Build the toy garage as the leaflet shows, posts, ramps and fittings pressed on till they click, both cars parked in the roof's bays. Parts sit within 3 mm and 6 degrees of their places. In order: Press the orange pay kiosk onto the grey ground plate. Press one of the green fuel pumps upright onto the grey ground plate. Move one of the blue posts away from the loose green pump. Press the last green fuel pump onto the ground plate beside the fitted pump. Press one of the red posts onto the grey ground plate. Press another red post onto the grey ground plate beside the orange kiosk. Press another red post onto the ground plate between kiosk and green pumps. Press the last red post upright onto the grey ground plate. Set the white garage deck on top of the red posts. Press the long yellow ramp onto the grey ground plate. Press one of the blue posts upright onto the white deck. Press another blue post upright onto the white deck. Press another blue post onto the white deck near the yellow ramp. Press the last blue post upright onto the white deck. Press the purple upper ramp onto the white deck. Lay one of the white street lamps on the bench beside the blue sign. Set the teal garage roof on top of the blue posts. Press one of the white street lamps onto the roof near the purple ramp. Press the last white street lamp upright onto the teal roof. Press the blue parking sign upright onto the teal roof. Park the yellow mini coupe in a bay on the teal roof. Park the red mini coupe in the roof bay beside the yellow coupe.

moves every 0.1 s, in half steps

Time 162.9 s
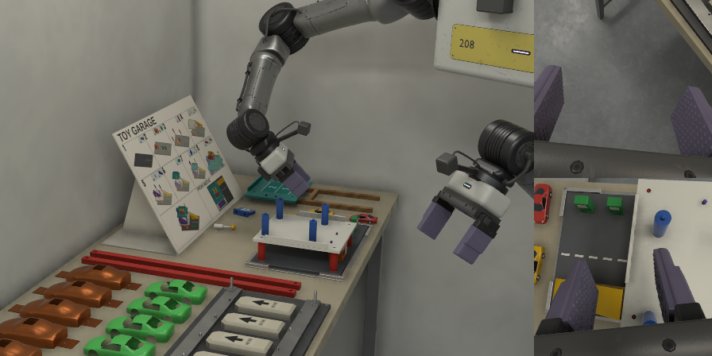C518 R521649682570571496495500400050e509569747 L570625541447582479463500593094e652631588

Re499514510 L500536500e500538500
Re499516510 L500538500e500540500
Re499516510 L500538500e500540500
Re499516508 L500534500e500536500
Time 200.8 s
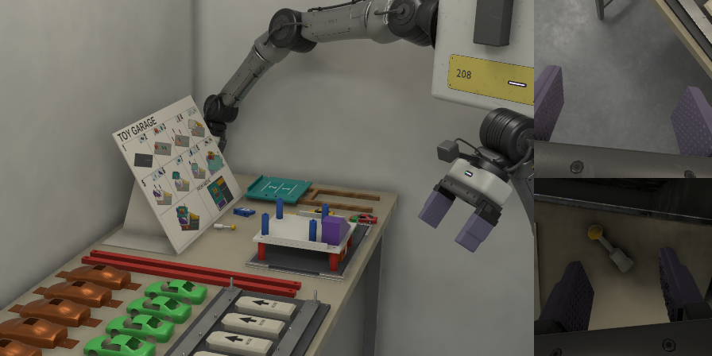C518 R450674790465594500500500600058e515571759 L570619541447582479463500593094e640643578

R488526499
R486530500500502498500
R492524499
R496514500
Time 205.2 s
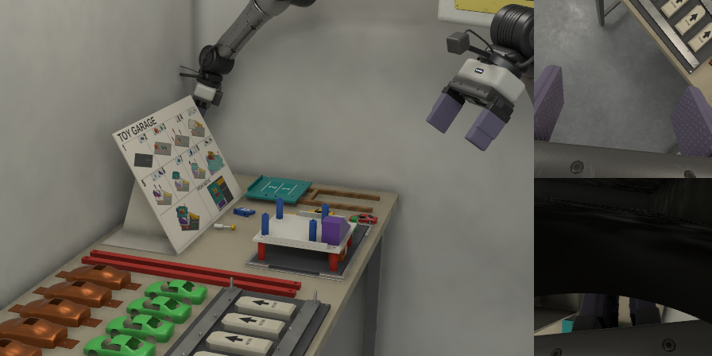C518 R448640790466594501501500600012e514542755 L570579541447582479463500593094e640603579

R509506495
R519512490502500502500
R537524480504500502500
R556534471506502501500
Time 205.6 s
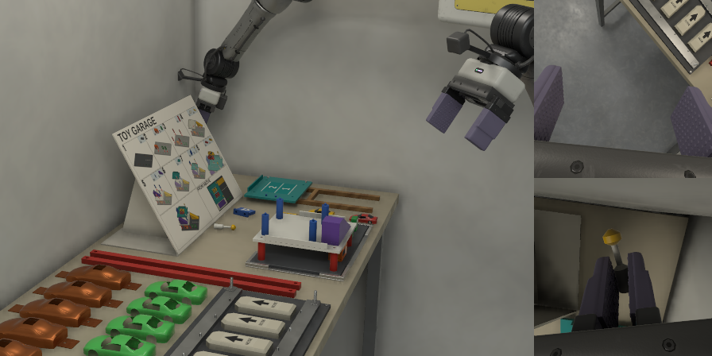C518 R453643788465594502501498600012e515539757 L570579541447582479463500593094e640603579

R571540460508502499500 L500500500
R583540452508500497500
R589536447509500493500
R594532443509498491500
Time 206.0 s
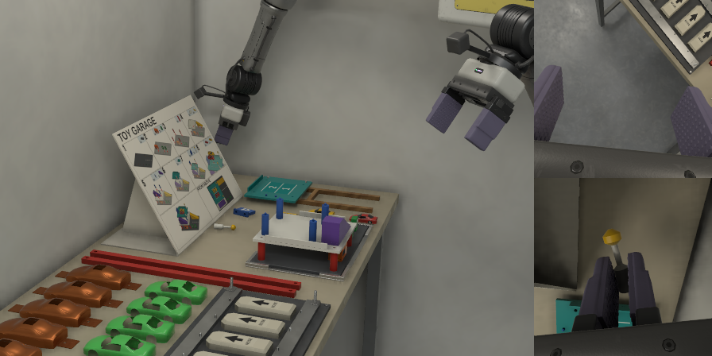C518 R468650779467594508502492600012e516533760 L569579541447582479463500593094e640603579

R592530437509498489500
R593528435507496489500
R582526427503490492500
R570526422500482496500
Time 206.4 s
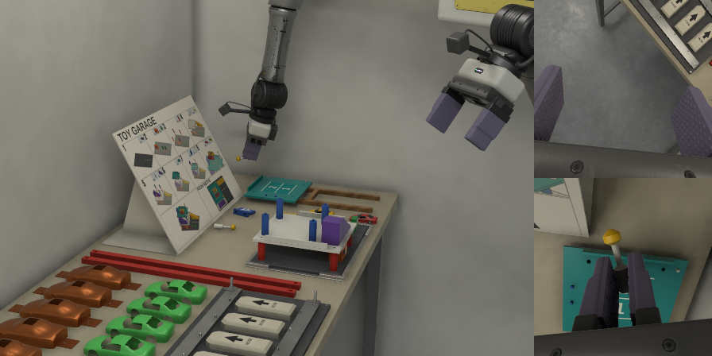C518 R487656765473595513498486599012e517533761 L569579541447582479463500593094e640603579

R555528410494474499500
R545528399488468502500
R537528396485464506500
R535528398483464506500
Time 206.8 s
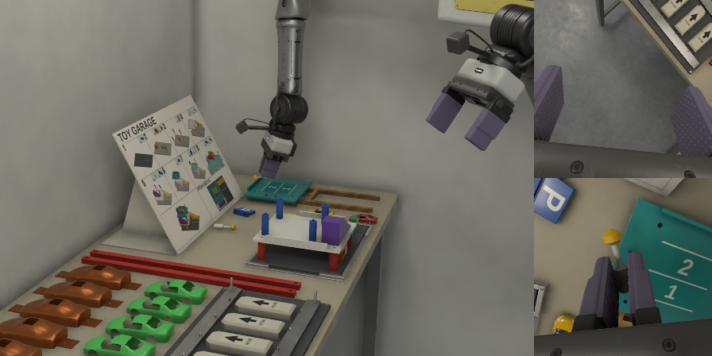C518 R500663742470595499474492596012e518539760 L570579541447582479463500593094e640603579

R529534411485468504500
R523540432490476503500
R513544457492484501500
R509544479496492501500
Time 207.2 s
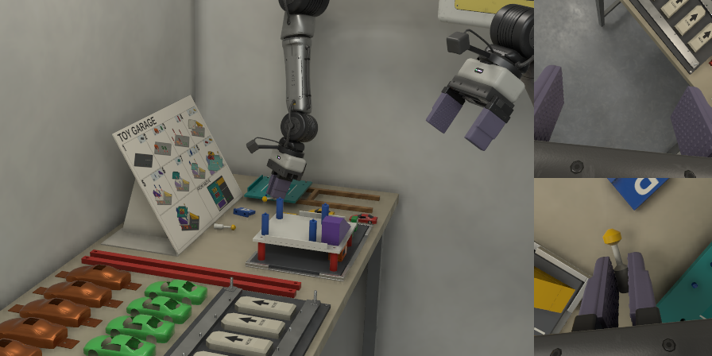C518 R505672726469594485456500590012e520550757 L570579541447582479463500593094e640603579

R503534492
R502522498500500500500
hold
R498502502
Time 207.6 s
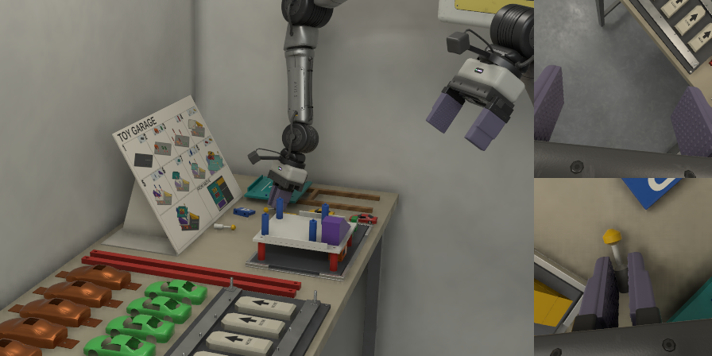C518 R506677725469594484455500589012e522555755 L570579541447582479463500593094e640603579

hold
R500500500
hold
R502502500500504500500
R502504502500506500500
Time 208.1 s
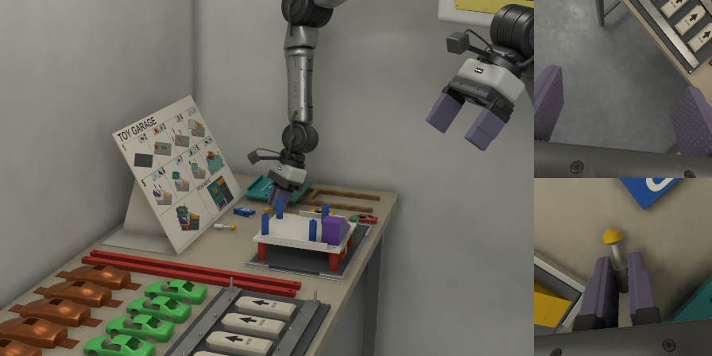C518 R505677725469594485456500590012e522555755 L569579541447582479463500593094e640603579

R502504502500508498500
R502504502500508498500
R500506500
R500508500
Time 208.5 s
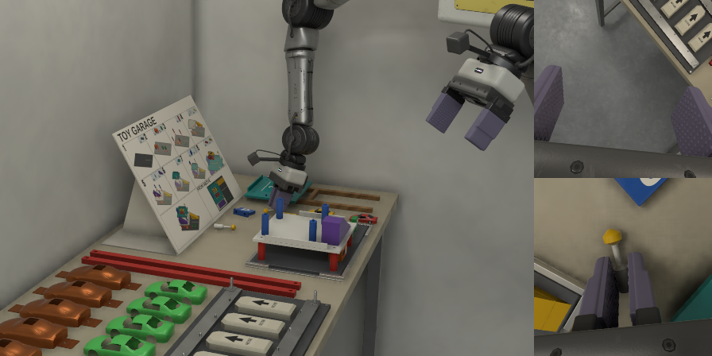C518 R506679726469594486461501592012e523556755 L569579541447582479463500593094e640603579

R500508500
R500506502
hold
R500502500
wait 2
R500502500500500500511
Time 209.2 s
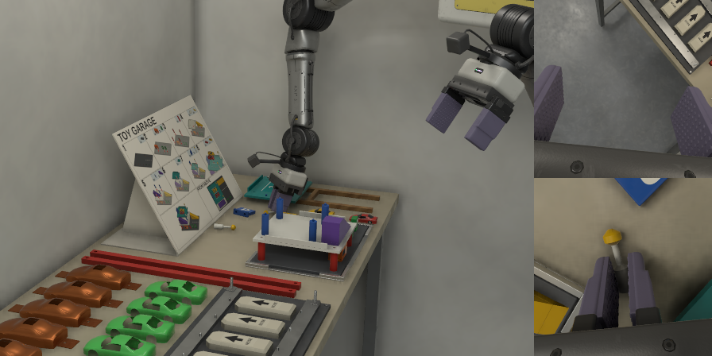C518 R506680726469594486460501592012e523557755 L569579541447582479463500593094e640603579

hold
hold
hold
hold
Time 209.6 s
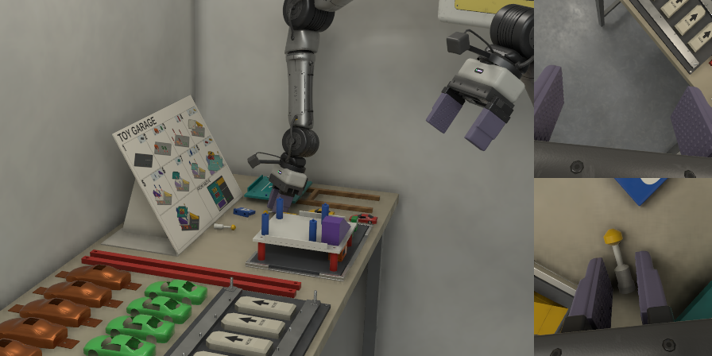C518 R506680726469594486460501592023e523558754 L570579541447582479463500593094e640603579

hold
hold
hold
R500490500
R500480500
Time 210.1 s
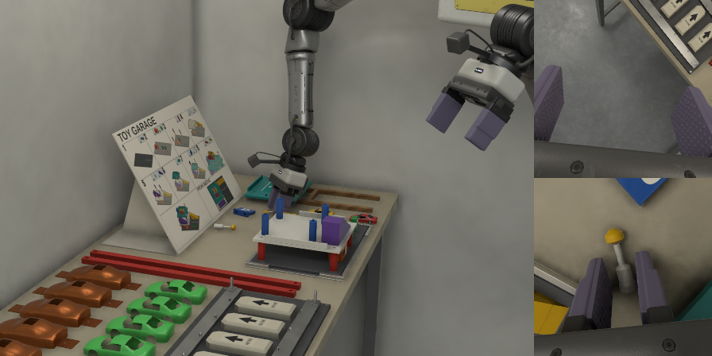C518 R506679726469594486461501592023e523557755 L570579541447582479463500593094e640603579

R498468500
R500462500
R500466500
R500474500
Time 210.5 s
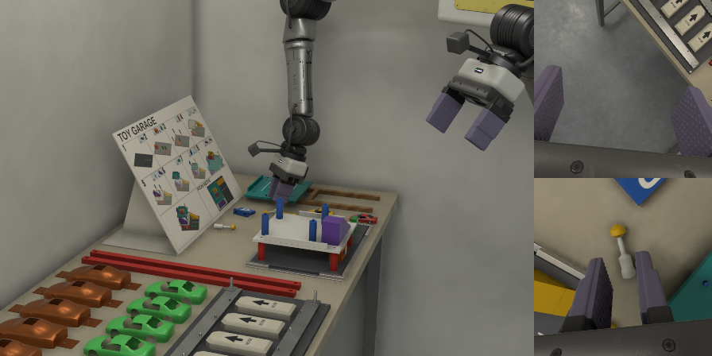C518 R506673726469594486461501592023e521550757 L569579541447582479463500593094e640603579

R500486498
hold
R500500500
Re495498495
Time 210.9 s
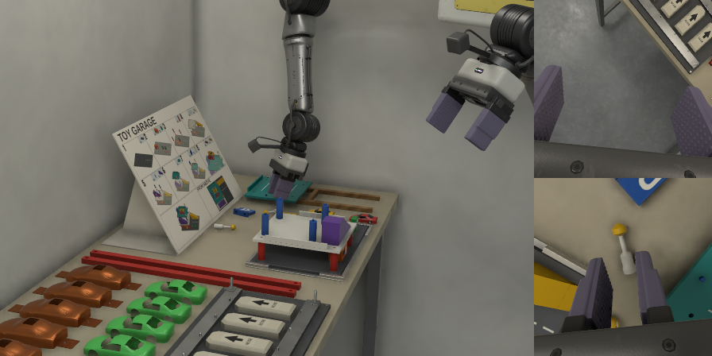C518 R506670726469594486460501592023e520549758 L570579541447582479463500593094e640603579

hold
hold
hold
R500500498500500502500
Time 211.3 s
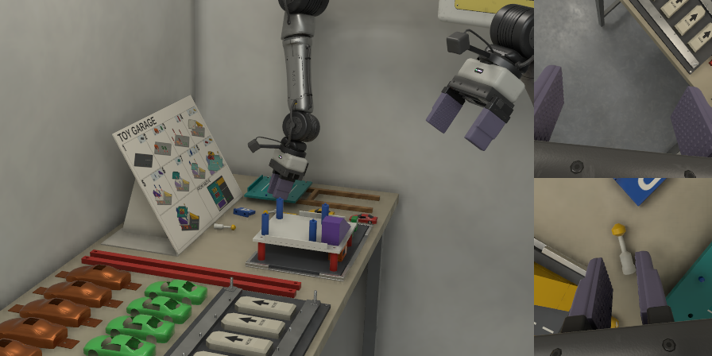C518 R506670726469594486461501592023e520548757 L570579541447582479463500593094e641602579

R495500493
R492502487501496504500
R486502480501494506500
R481502473501494506500e506514499
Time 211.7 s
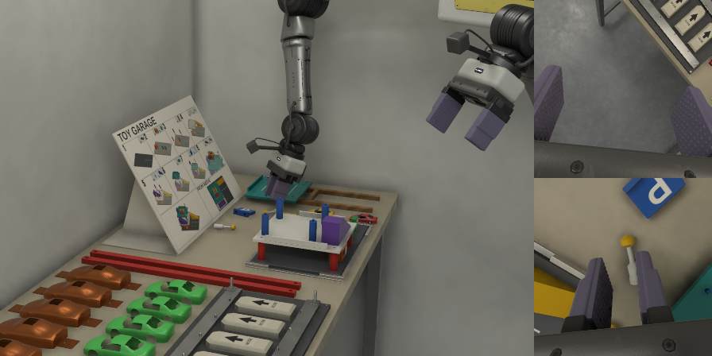C518 R503670722466593486458498591023e520550756 L570579541447582479463500593094e641602579

R478502469503492508500e510518499
R474502467505490511500e508520497
R468500462504488513500e509522495
R467500460504488513500e509524493
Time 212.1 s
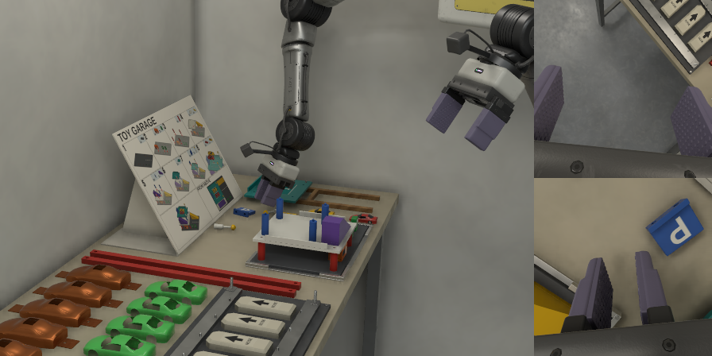C518 R497670714460590486451492587023e522554756 L570579541447582479463500593094e640603578

R465498459506488513500e513526494
R461496459510488513500e515530494
R460494463512490514500e517530494
R460494467513490512500e521532495
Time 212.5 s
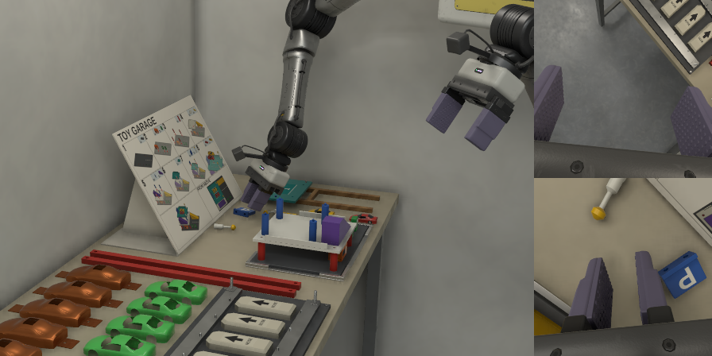C518 R489670706452587489445480581023e525560754 L570579541447582479463500593094e640603578

R461492473515490510500e523532495
R462492481517490508500e525532495
R463492487519490506500e527532493
R464490496520492504500e531534494
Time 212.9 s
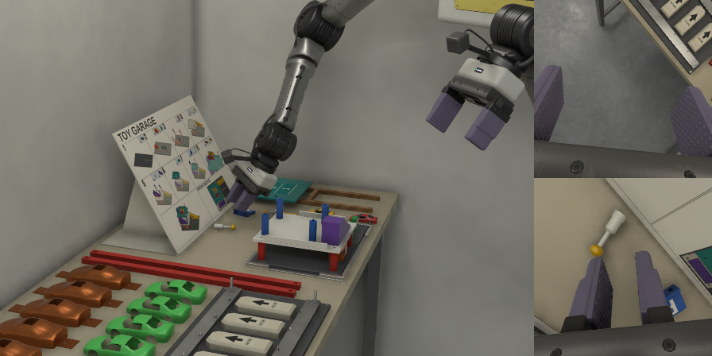C518 R480668702448585497441467574023e530567753 L569579541447582479463500593094e640603579

R469490506520492500500e533534496
R474492517521492495500e534532498
R479492526521492493500e536532498
R486494534522492489500e540530499
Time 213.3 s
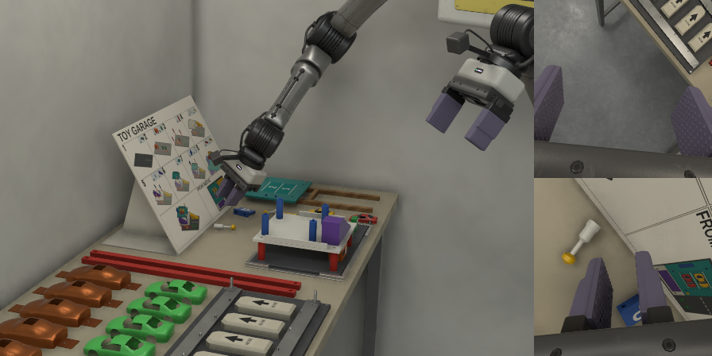C518 R475666705451587506436460565023e537574752 L569579541447582479463500593094e640603578

R493496543520492484500e542528499
R498498552516492482500e542526499
R503498557514492482500e544522499
R512500562513490479500e546520502
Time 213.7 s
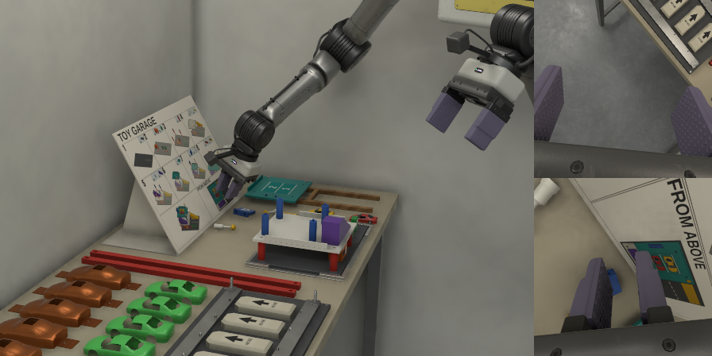C518 R475665718464592516426462555023e547580752 L569579541447582479463500593094e640603578

R520500567509488477500e546520502
R524500569505488476500e546518504
R528500570503488478500e546514504
R534500569500488480500e544512503
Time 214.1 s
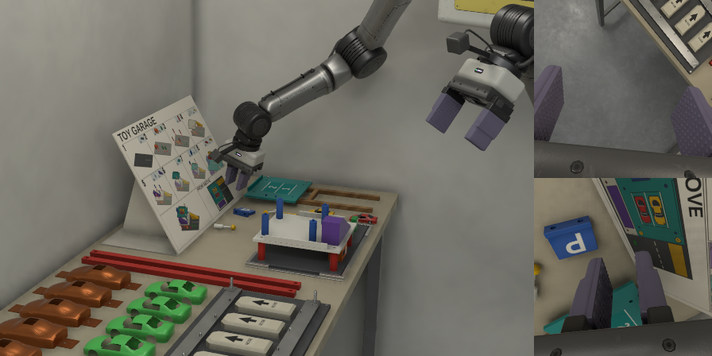C518 R480665732478596516417473548023e557583753 L570579541447582479463500593094e640603578

R538498567498488480500e544510503
R538498565496488481500e542508501
R541496561494488485500e540506503
R541496558492490487500e538504503
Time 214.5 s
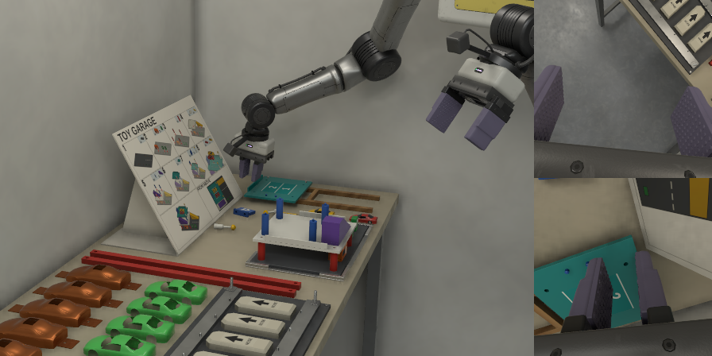C518 R490665747491599510409488540023e566585754 L569579541447582479463500593094e640602579

R540496553492490487500e534504502
R538496549493490489500e532504502
R535494543493492493500e530502502
R532494538493492495500e526500501
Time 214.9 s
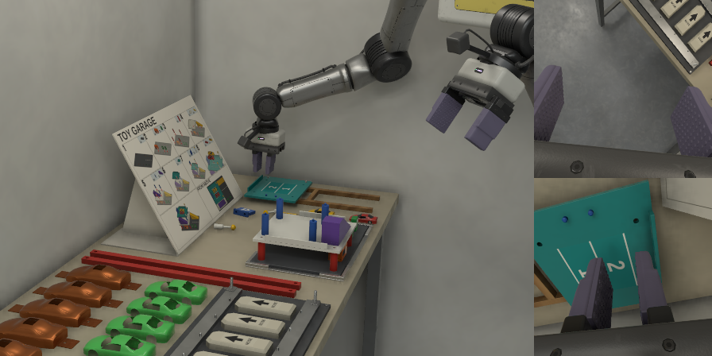C518 R498663758498600503406497534023e574586754 L570579541447582479463500593094e640603579

R526494531495492495500e520500502
R521496525496494498500e516500502
R516498518496498498500e512500501
R512498514498498498500e508500501
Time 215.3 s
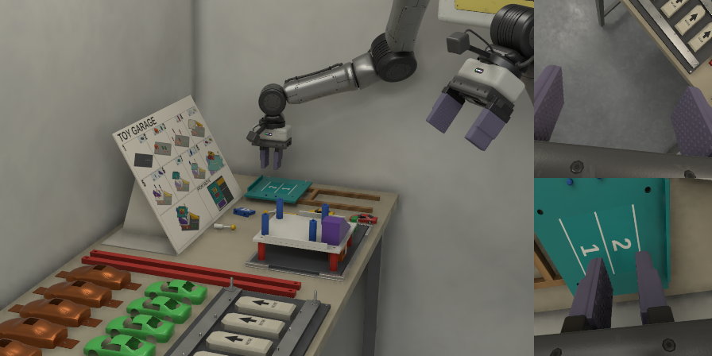C518 R502663763500600500405500531023e577585754 L570579541447582479463500593094e640603579

hold
hold
hold
R489508505500500500492
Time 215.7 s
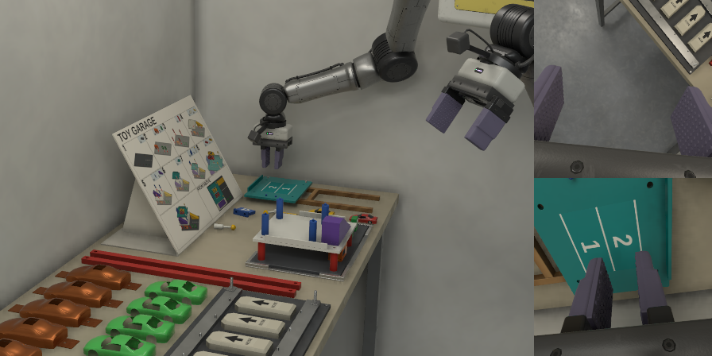C518 R503663763500600500405500530023e578585755 L570579541447582479463500593094e640603578

R476516511
R460522515 L500500500
R451528518
R458526517
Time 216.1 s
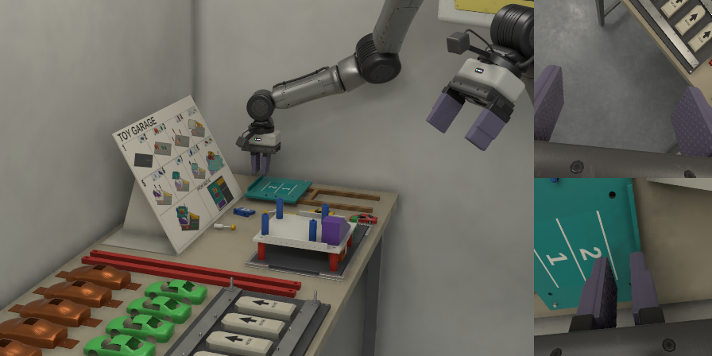C518 R494668767500600500405500530015e567586752 L570579541447582479463500593094e640603579

R472518513
R487508506
hold
R500500500
hold
